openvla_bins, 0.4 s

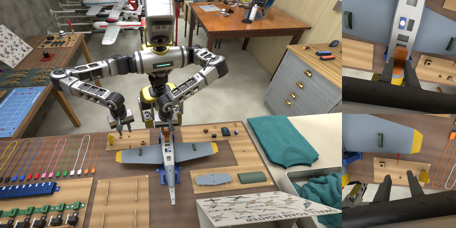R -235 89 846, 0 69 73, -90 32 -30, 36. L -24 97 875, 0 69 73, -100 7 -6, 23. Base. Camera 851, 0 -69 -72

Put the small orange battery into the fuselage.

128 128 128 128 128 128 82 128 129 129 128 127 127 0 128 128 128
